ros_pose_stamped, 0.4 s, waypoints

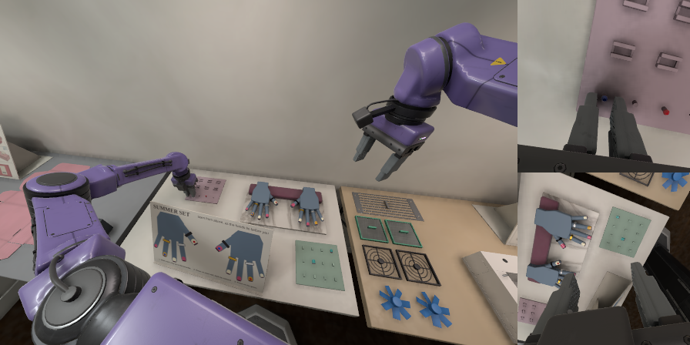R 498 -96 423, 0 0 -100, -71 -71 1, 60. L 453 532 30, -1 0 -100, 30 -95 -1, 17. Base. Camera 124 32 707, 63 27 -73, 40 -92 0
right_pose: {position: {x: 0.4980, y: -0.0963, z: 0.4228}, orientation: {x: 0.924, y: -0.382, z: -0.002, w: 0.002}}
right_gripper: {position: 0.0600}
left_pose: {position: {x: 0.4534, y: 0.5323, z: 0.0295}, orientation: {x: -0.989, y: -0.151, z: 0.003, w: 0.003}}
left_gripper: {position: 0.0170}
base: {forward: 0.0000, left: 0.0000, turn_left: 0.000}

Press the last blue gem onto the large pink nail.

right_pose: {position: {x: 0.4983, y: -0.0964, z: 0.4224}, orientation: {x: 0.924, y: -0.382, z: -0.002, w: 0.002}}
left_pose: {position: {x: 0.4538, y: 0.5324, z: 0.0236}, orientation: {x: -0.988, y: -0.153, z: -0.003, w: 0.001}}
base: {forward: -0.0003, left: 0.0000, turn_left: 0.000}
